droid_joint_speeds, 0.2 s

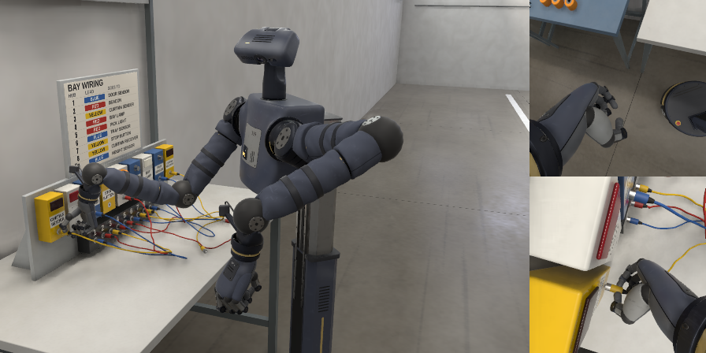R joints 36 0 -11 79 -4 -99 161, 662 -183 143, 75 19 -63, -50 -47 -73, 2, tips 16 34 106, 18 58 108, 7 46 62, -10 43 56, -22 42 51. L joints 28 109 -53 110 104 -56 16, 308 492 209, -49 -22 -84, -84 -12 53, 10, tips 17 -29 107, 17 -65 108, 7 -43 74, -10 -40 66, -21 -39 59. Torso joints 830. Base. Camera 654 1449 803, -36 -89 -29, -93 37 2

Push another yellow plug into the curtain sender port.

[0.04, 0.00, 0.01, -0.07, 0.00, 0.03, -0.01, 1.00, 0.003, 0.017, -0.016, 0.002, -0.015, -0.013, 0.000, 0.000, 0.000, 0.000, 0.000, 0.000, 0.000, 0.000, 0.000, 0.00, 0.00, -0.01, -0.01, 0.01, 0.00, -0.01, 0.89, 0.000, 0.000, 0.000, 0.000, 0.000, 0.000, 0.000, 0.000, 0.000, 0.000, 0.000, 0.000, 0.000, 0.000, 0.000, 0.000, 0.000, 0.000, 0.00]
